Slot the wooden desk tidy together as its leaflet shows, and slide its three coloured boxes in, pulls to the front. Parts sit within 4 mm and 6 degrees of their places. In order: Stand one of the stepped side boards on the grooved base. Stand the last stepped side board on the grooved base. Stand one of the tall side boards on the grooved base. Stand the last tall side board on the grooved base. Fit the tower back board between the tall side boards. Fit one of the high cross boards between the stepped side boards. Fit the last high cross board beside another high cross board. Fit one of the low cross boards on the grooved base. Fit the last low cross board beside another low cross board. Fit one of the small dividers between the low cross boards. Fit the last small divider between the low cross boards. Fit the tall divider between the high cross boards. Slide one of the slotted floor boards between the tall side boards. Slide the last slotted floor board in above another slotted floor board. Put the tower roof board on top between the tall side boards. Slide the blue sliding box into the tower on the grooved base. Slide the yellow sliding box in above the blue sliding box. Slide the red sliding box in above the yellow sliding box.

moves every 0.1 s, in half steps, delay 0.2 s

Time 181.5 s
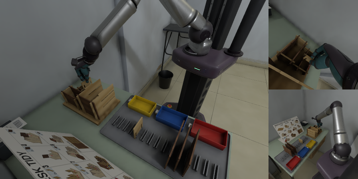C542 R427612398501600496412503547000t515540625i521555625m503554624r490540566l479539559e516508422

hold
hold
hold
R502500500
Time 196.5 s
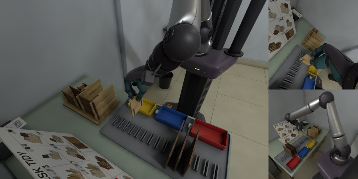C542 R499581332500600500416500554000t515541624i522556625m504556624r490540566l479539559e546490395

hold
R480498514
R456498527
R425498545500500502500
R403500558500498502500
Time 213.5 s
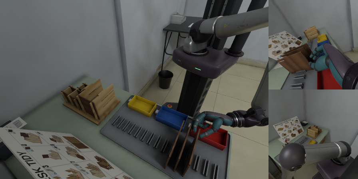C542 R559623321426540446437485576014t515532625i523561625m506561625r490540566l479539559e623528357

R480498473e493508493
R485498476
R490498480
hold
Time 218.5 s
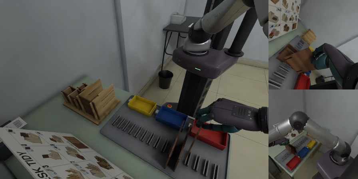C542 R551590307481592533417466545000t517548620i521562626m503561625r490540566l479539559e584508359

R499366506
R494366513497502496500
R477396537490510490500
R459432561484518481500
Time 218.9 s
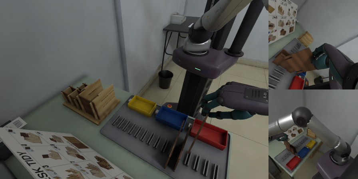C542 R551572308481592533417467545000t517548620i521562626m503561625r490540566l479539559e585501365

R447474582479524476500
R441502591474526472500
R439518596472528471500e464444585
R439522596472528471500
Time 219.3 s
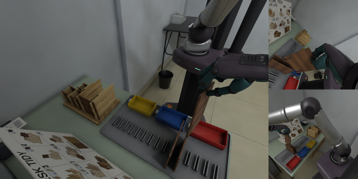C542 R545561317493596526419480555000t517548620i521562626m503561625r490540566l479539559e578491377

R440524597474530471500
R438524598474528471500
R438526598472528471500
R439524596472528471500
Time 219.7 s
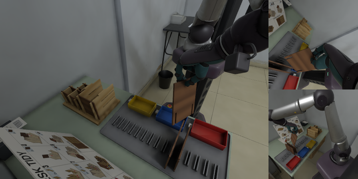C542 R536566331513599510428502569000t517548620i521562626m503561625r490540566l479539559e573483391

R444524588474526472500
R450522579479524476500e464486564
R454520574479520478500e448490569
R457520572482520479500e437494576
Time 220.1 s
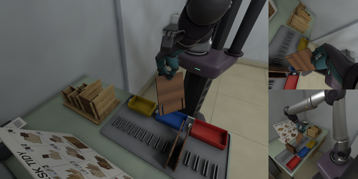C542 R526570345529595492441524577000t517548620i521562626m503561625r490540566l479539559e569479402

R457518570480520480500e436498580
R459518571480520482500e441504583
R455518574477522484500e446506590
R453520581475522485500e453508595
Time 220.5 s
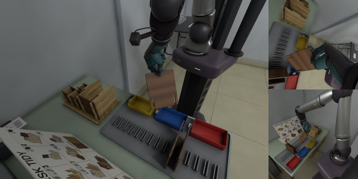C542 R520573356539590478454539580000t517548620i521562626m503561625r490540566l479539559e559478415

R450522585470524492500e469506602
R450524589467526498500e486506607
R451526591464528505500e501506610
R451526593463528507500e510508610
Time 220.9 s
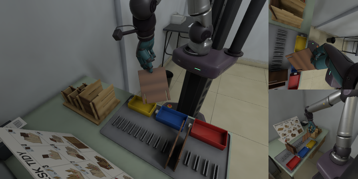C542 R512577368541582460468554578000t517548620i521563626m503561625r490540566l479539559e553479431

R451526593463528509500e513514609
R451526591463528509500e513520609
R453526591463530509500e512528612
R452528589463530507500e508542621
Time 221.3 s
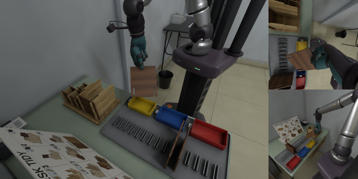C542 R503581382530573438477568569000t517548620i521563626m503560625r490540566l479539559e555481449

R452528589463530507500e504558636
R452528589461528508500e506578646
R454528589461528508500e511594651
R454530587463528507500e517610649
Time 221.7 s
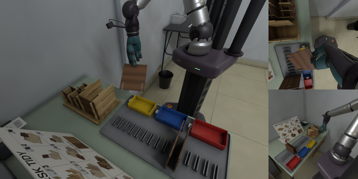C542 R496585393518561422483580558000t517548620i521563626m503560625r490540566l479539559e555487464

R453530585462530505500e524626644
R453530583462530505500e531632628
R453536583462530505500e533628608
R455548580462528505500e532622588
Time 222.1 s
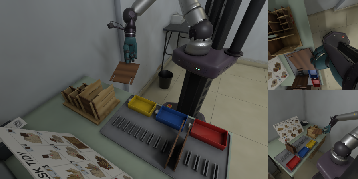C542 R486590409500540408489591540000t517548620i521563626m503560625r490540566l479539559e559509494

R466576564470522504500
R476604543480514502500
R490624520490508502500
R495632507e467584517
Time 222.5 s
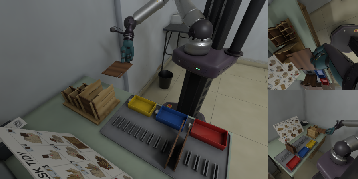C542 R479598421486521403491597522000t517548620i521563626m503560625r490540566l479539559e562529507

R496618491
R490596482
R490562482
hold
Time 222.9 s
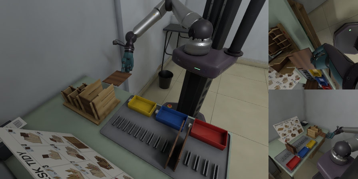C542 R477618422483517403491598519000t517548620i521563626m503560625r490540566l479539559e556542509

hold
hold
hold
hold
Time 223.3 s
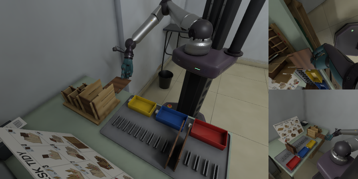C542 R476624420483518403491598520000t517548620i521563626m503560625r490540566l479539559e553544508

hold
R502498498
R503498495
hold
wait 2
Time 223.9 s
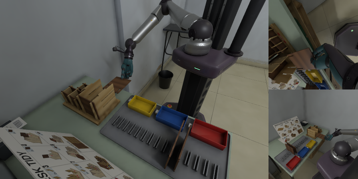C542 R476624420483518403491598520000t517548620i521563626m503560625r490540566l479539559e553544508

R504498497507502505500
R505496495512504508500
R505496493512504508500
hold
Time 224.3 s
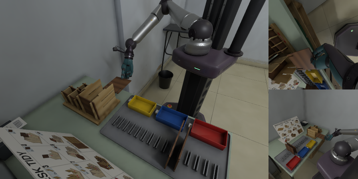C542 R476624420482521404489597523000t517548620i521563626m503560625r490540566l479539559e552541507

hold
hold
hold
hold
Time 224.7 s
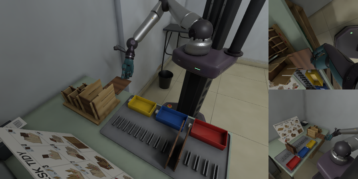C542 R476624419480523405488596526000t517548620i521563626m503560625r490540566l479539559e552538506

R499498496500500502500
R497498495502502502500
R496498493
R496500491
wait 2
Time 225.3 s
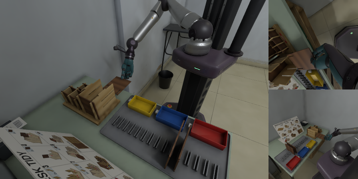C542 R476624419480524405487596527000t517548620i521563626m503560625r490540566l479539559e551537505

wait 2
R502498498
R499498496498498500500
R499498494
R497498495
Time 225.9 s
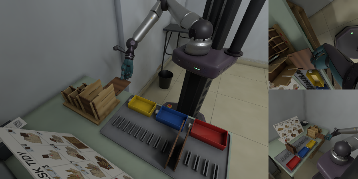C542 R475624418479524405487596527000t517548620i521563626m503560625r490540566l479539559e550537505

R496498493
R498498492
R498500492
hold
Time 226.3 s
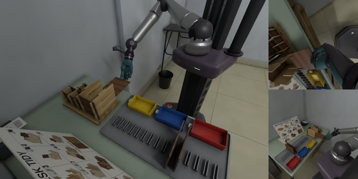C542 R475624417480523405487596526000t517548620i521563626m503560625r490540566l479539559e549538505

hold
R502498500
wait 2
R498498498
R495500497500502500500
R493498493
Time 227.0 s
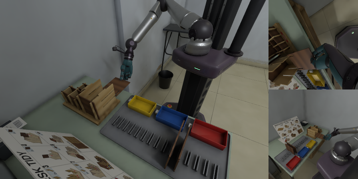C542 R474624417480523405487596526000t517548620i521563626m503560625r490540566l479539559e549538505

R494498491
R494496489
R493496487
R493496485
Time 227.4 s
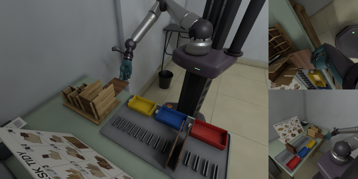C542 R473624415479523405488596526000t517548620i521563626m503560625r490540566l479539559e547537504

R493498485
R493500485
R493502485
R493502485e478490484
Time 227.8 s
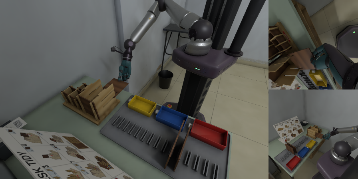C542 R472624413479523405488596526000t517548620i521563626m503560625r490540566l479539559e545537502

R493500485e481490485
Re488492490
hold
hold
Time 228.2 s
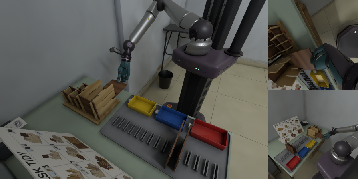C542 R470624411479523405488596526000t517548620i521563626m503560625r490540566l479539559e542536500

hold
R499500494
R496500491
R493500485
R493498483
R491496477504498499500
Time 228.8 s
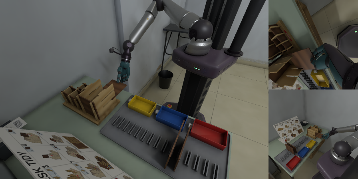C542 R470624410479523405488596526000t517548620i521563626m503560625r490540566l479539559e541536500

R489492474505498497500
R486492468505500497500
R484494462
R480498459500500500500
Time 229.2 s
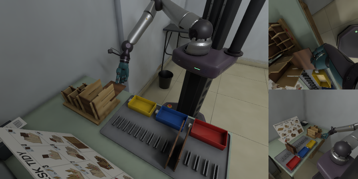C542 R468624406480525405488595528000t517548620i521563626m503560625r490540566l479539559e536533496

R478502460498500502500
R479502463
R481500467498500502500
R488500478
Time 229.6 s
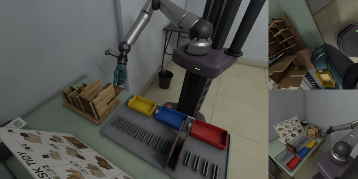C542 R464624400480526405489595528000t517548620i521563626m503560625r490540566l479539559e531533491

hold
hold
R502498500
hold
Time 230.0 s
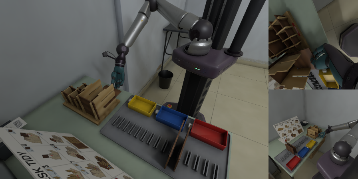C542 R462624397480525405488595528000t517548620i521563626m503560625r490540566l479539559e528534490

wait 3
R500498498500500498500
R499498494
R498498492
R498498490
R496498493
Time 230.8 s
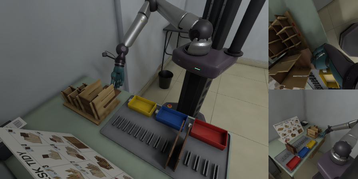C542 R462624397480525405489595528000t517548620i521563626m503560625r490540566l479539559e528534489

R499498494
hold
R502498498
hold
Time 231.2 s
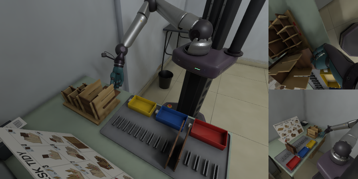C542 R461624395480525405489595528000t517548620i521563626m503560625r490540566l479539559e527534488

hold
R493500485
R484500471498500502500e479518486
R478502460e474522483
R478500460e474520481
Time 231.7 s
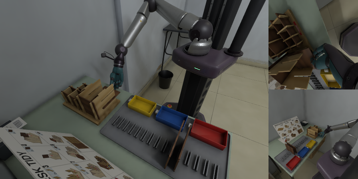C542 R460624393480525405489595528000t517548620i521563626m503560625r490540566l479539559e526535487

R484500469498500502500e478510480
R488498480
hold
R499498494
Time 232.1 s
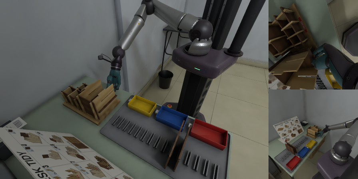C542 R456624388480524405488596527000t517548620i521563626m503560625r490540566l479539559e522537485

hold
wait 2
Rt496490504i500503500m500503500
Rt496486505
Rt496485505i500503500m500503500
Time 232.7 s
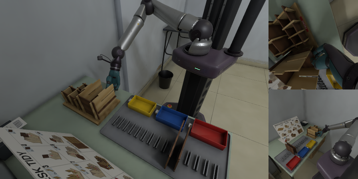C542 R456624387480524405487596527000t517547620i521563626m503560625r490540566l479539559e521537484

Rt499495501m500503500
Rt500504499
Rt501507498m501501500
Rt501506499i500501500
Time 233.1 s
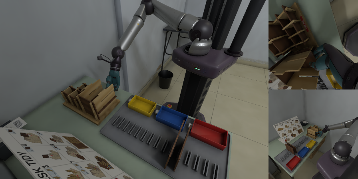C542 R456624387480524405487596527016t513534625i521566626m503564625r490540566l479539559e521537484

Ri500502500
hold
hold
Ri500500499
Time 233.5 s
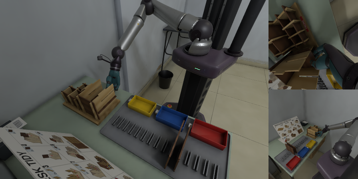C542 R456624387480524405487596527010t514541624i521568626m504565625r490540566l479539559e521537484

R505500503t501491501i502493499m502497500
R514504522
R528506539502500500500
R551502551509496502500
R568496546519492504500
R574490516530488508500
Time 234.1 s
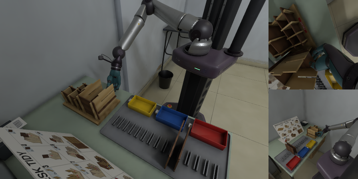C542 R458625391480524405487595527014t515533624i523562625m506562625r490540566l479539559e525537487

R573486486538484509500
R568482462543482512500e486342348
R566482454543482512500e494344314
R564480451543484514500e510358294
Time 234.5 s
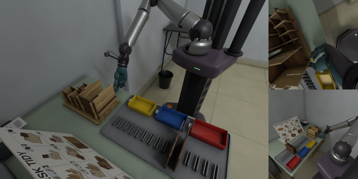C542 R470624393485539409481589541014t515533625i523561625m506562625r490540566l479539559e526517476

R564480451543484514500e530380288
R564480451545484513500e548400291
R564480451545482511500e563420302
R563478449543482512500e573440323
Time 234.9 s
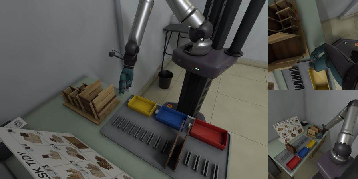C542 R481623386490560420470575560014t515532625i523561625m506562625r490540566l479539559e529495442

R563480449543482512500e577458350
R563480449543484514500e572472378
R563482449543484514500e562482402
R563482449543482514500
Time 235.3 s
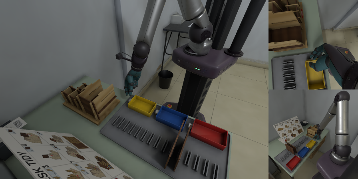C542 R491620378493577437459556572014t515532625i523561625m506562625r490540566l479539559e540487415

R565484448545482513500
R567484448543482514500
R573486445540484517500
R583486443527488525500
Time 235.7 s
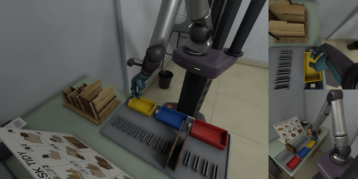C542 R500618372492589454450536579014t515532625i523561625m506562625r490540566l479539559e547485406

R590486441511492533500
R591486443496496540500
R589488446486498542500
R585488446482498542500
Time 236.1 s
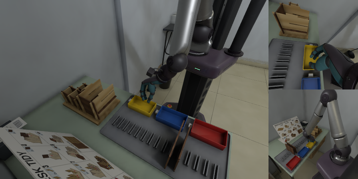C542 R514616361481593470440513579014t515532625i523561625m506562625r490540566l479539559e556486392

R584490449479498541500
R584490449479498541500
R584490451480498543500
R584490449482498542500
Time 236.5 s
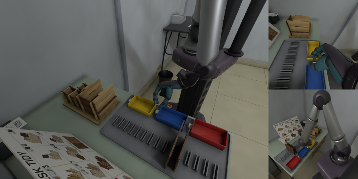C542 R527614352460583461437506578014t515532625i523561625m506562625r490540566l479539559e566490381

R582490449482498542500
R582490449484498542500
R582492449484498544500
R582496449484498544500
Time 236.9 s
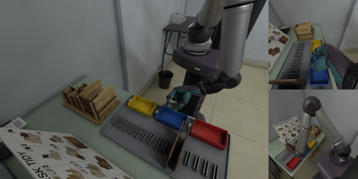C542 R538612344444569454436499577014t515532625i523561625m506562625r490540566l479539559e574496371

R578506450486498542500
R559540456489498535500
R533574461492498524500
R504580460
